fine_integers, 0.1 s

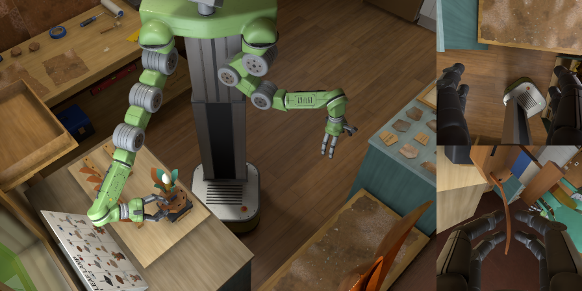R 543 -180 179, -33 87 -36, -75 -1 67, 16, tips 18 -16 146, 18 16 146, -18 16 146, -18 -15 147. L 236 534 210, 8 19 -98, 77 -64 -5, 126, tips 18 74 147, 18 -74 147, -18 -74 147, -18 74 147. Base. Camera 1251 163 1540, -60 -8 -80, -6 100 -6
54264,-17972,17942,-12998,20312,16234,1568,1846,-1577,14626,1842,1591,14625,-1842,1598,14633,-1842,-1496,14656,23626,53382,20955,-27194,-12643,-2354,12610,1842,7400,14657,1842,-7408,14653,-1842,-7408,14653,-1842,7407,14654,0,0,0

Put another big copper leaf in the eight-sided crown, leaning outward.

54345,-18029,18008,-12942,20368,16101,1554,1846,-1545,14624,1842,1566,14625,-1842,1571,14631,-1842,-1539,14670,23625,53383,20953,-27202,-12648,-2356,12610,1842,7400,14657,1842,-7409,14653,-1842,-7409,14653,-1842,7408,14654,3,7,1
